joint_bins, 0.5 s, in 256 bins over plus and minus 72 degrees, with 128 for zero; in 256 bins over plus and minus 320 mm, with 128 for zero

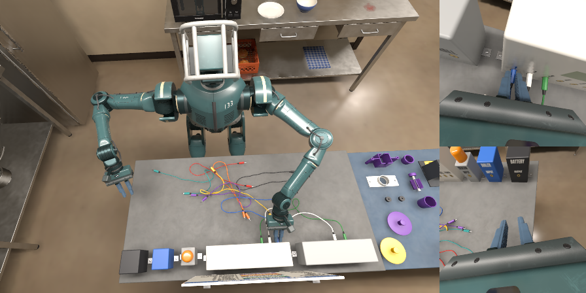R joints 118 105 -115 124 -96 56 3, 413 -412 176, 61 19 -77, 29 -96 0, 23. L joints 89 44 -113 87 -129 42 68, 634 253 55, 64 -2 -77, 0 -100 2, 11. Torso joints 369. Base. Camera 703 8 1159, -45 1 -89, 6 100 -2

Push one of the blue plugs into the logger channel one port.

128 128 128 128 128 128 128 52 127 128 128 128 127 127 129 50 128 128 128 128
